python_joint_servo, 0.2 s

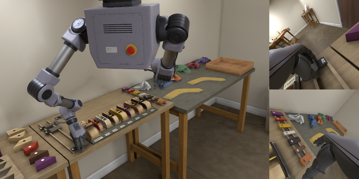R joints 31 -15 57 160 56 -163, 628 -9 1017, -6 4 -100, 99 -11 -6, 96, tips 15 -12 123, 26 105 124, 5 106 125, -16 106 122, -40 102 103. L joints -46 27 102 56 -77 -132, -6 343 872, 0 0 -100, 58 82 0, 30, tips 15 -24 124, 22 -69 126, 5 -69 126, -11 -40 59, -27 -38 54. Torso joints 787. Base. Camera -1018 -349 1698, 88 28 -39, 28 -96 -6
right.servo_j([0.544, -0.263, 0.993, 2.788, 0.979, -2.838])
right.gripper.move(0.096)
right.move_thumb(0.015, -0.012, 0.123)
right.move_index(0.026, 0.105, 0.124)
right.move_middle(0.005, 0.106, 0.125)
right.move_ring(-0.016, 0.106, 0.122)
right.move_little(-0.040, 0.102, 0.103)
left.servo_j([-0.797, 0.478, 1.780, 0.976, -1.351, -2.307])
left.gripper.move(0.030)
left.move_thumb(0.015, -0.024, 0.124)
left.move_index(0.022, -0.069, 0.126)
left.move_middle(0.005, -0.069, 0.126)
left.move_ring(-0.011, -0.040, 0.059)
left.move_little(-0.027, -0.038, 0.054)
torso.move(0.787)
base.move(0.000, 0.000, 0.000)

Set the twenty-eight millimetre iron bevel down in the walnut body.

left.gripper.move(0.041)
left.move_thumb(0.015, -0.018, 0.124)
left.move_index(0.023, -0.075, 0.126)
left.move_middle(0.005, -0.074, 0.126)
left.move_ring(-0.011, -0.040, 0.064)
left.move_little(-0.027, -0.038, 0.058)
